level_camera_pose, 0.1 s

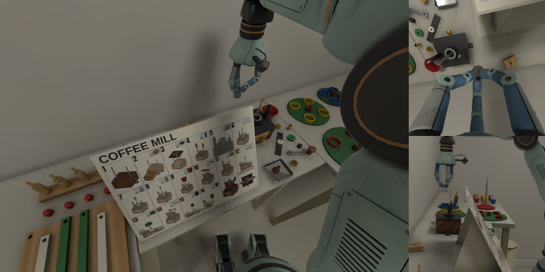R 114 298 431, -1 100 -1, -96 -1 29, 9, tips 0 -10 146, 14 7 146, -10 6 146. Camera 557, 0 79 61, 100 0 0
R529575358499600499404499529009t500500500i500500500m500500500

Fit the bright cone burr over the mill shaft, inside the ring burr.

R541574360500600499402500520000t500510495i486492492m514493492
